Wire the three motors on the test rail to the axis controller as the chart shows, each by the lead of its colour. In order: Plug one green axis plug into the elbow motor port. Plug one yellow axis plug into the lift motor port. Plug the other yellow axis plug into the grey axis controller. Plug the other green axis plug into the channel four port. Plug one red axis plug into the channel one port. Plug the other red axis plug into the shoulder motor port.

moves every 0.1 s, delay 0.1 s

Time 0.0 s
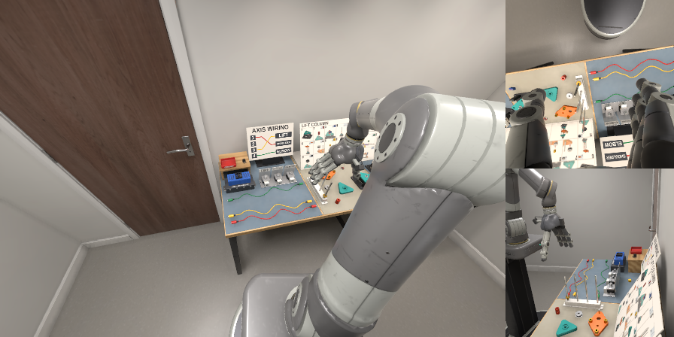C545 R585633372500600500400500500152t500408676i530590678m500590678r470590678e550530286

hold
Ri500503499r500503499
Ri500513494r500513494
Ri500520490r500520490
Ri500528483r500528483
Ri500522485r500522485
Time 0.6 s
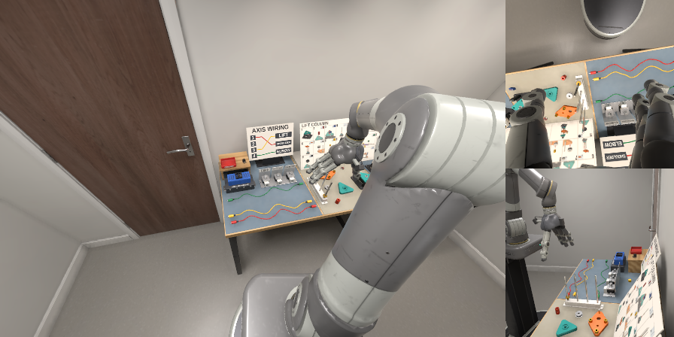C545 R585633372500600500400500500152t500407676i530615665m500590678r470615665e550530286

Ri500512491r500512491
Ri500506495r500506495
Ri500503497r500503497
Rt500501500m500499500
R499501502500502500500t500509500m500491500
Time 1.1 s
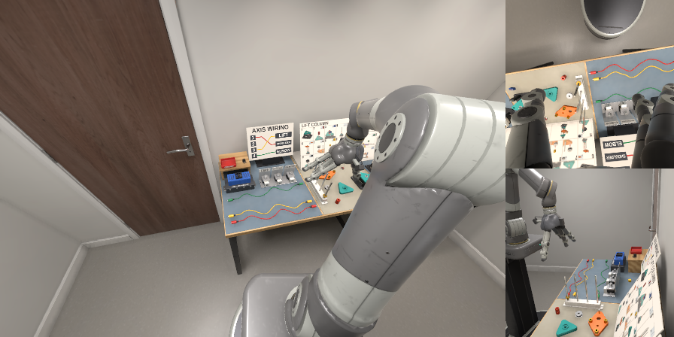C545 R585633372500600500400500500152t500408676i530622659m500590678r470622659e550530286

R498504504500505500500t500512500m500488500
R496508509501511501500t500511499m500489499
R493512515501518501500t500509499m500490499
R491517520501523501500t500508500m500489500
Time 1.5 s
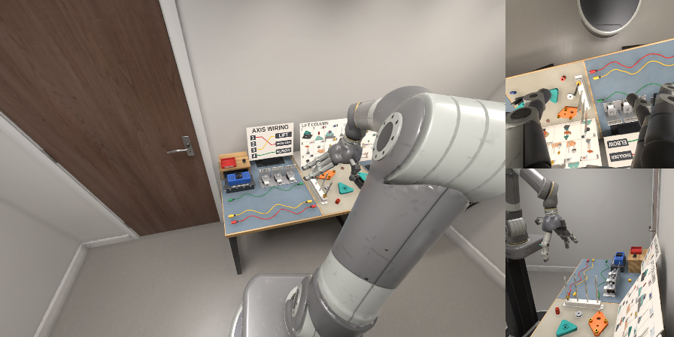C545 R584636375499600501401499513134t500420676i530621660m500577678r470621660e551531290

R489521523502527502500t500507500m500488500
R488522525502529501500t500507500m500488500
R488521525503530501500t500507500m500488500
R488522525503531501500t500507500m500488500
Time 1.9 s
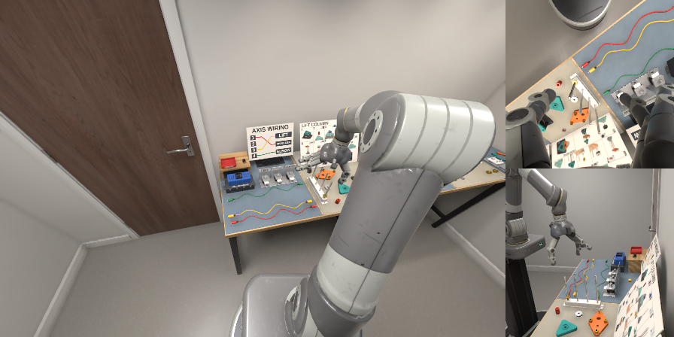C545 R579645385498600503415497553111t500428676i530621660m500563678r470621660e551535300

R488522525503530500500t500508500m500488500
R489522526503530500500t500509500m500488498
R489523526504530500500t500509499m500488492
R491526525504530500500t500510499m500488487
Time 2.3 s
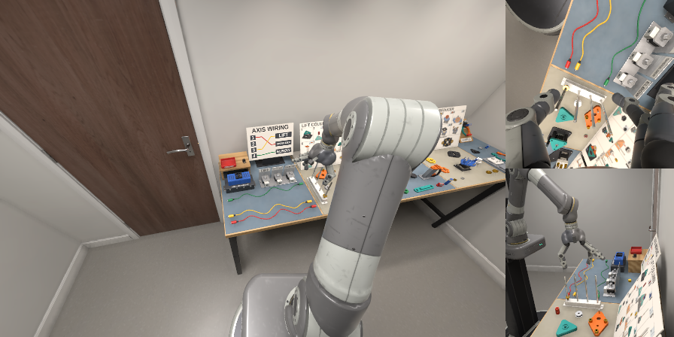C545 R574655397500600507450494586088t500436676i530621660m500548677r470621660e548540310

R493528526503530499500t500510500m500488485
R495530527503530499500t500510500m500489489
R497531527503530499500t500510497m500489495
R498530523503526498500t500512491m500490499
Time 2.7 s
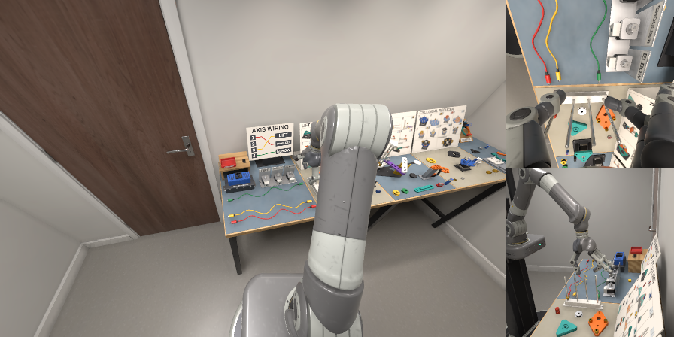C545 R571670410505599509501491600058t500449675i530621660m500530660r470621660e543549323

R499529519503521498500t500512486m500495500
R499524513502515499500t500512485m500495500
R500518507501509499500t500511490m500496500
R500511503t500508495
